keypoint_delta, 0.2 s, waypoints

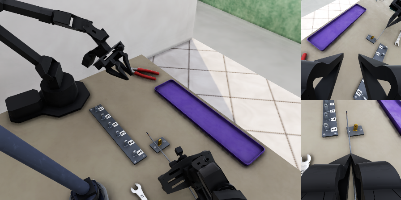R 68 623 380, -27 76 60, 86 -8 50, 0. L -80 522 673, 60 74 -29, -34 -10 -94, 30. Camera 671, 0 69 72, 100 0 0

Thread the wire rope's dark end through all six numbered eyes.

R505504466492501494491501496 L519507467473517499480516496
